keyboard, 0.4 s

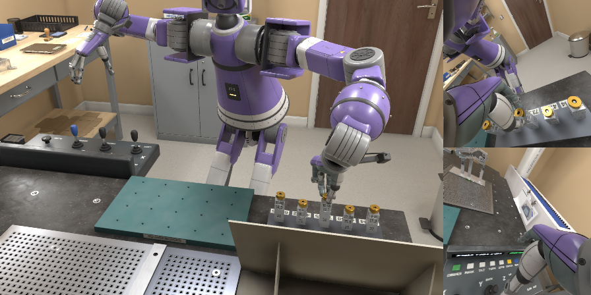R -409 423 1243, 0 100 0, -73 0 -68, 96, tips 15 -12 123, 21 106 124, 4 106 125, -13 107 122. L 248 577 802, 0 100 0, 7 0 -100, 14, tips 15 -31 124, 24 -60 125, 7 -60 125, -10 -43 55. Camera 695, -1 48 87, 100 1 0

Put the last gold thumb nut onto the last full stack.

L> w1 q8 z5 thumb -1 9 1 index 1 -7 1 middle 0 -5 1
